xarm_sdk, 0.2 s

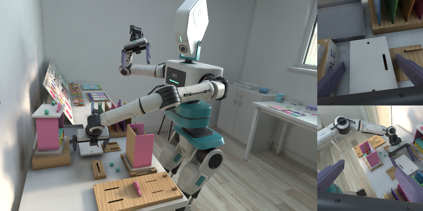R 345 -81 1178, 23 73 -64, 77 -54 -35, 128. L 593 20 783, -2 -67 -74, -100 2 0, 128. Base. Camera 738 997 1305, -44 -85 -29, -90 43 9
right.set_servo_cartesian([345.5, -81.0, 1178.2, -151.6, -43.2, 34.5])
right.set_gripper_position(850)
left.set_servo_cartesian([593.5, 20.1, 783.3, -180.0, -42.4, -91.4])
left.set_gripper_position(850)
base.move(0.0, 0.0, 0.0)

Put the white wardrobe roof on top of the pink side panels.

right.set_servo_cartesian([345.5, -80.9, 1178.1, -151.6, -43.2, 34.5])
left.set_servo_cartesian([593.5, 20.5, 783.4, -180.0, -42.4, -91.3])
left.set_gripper_position(584)
base.move(-0.2, 0.0, 0.0)
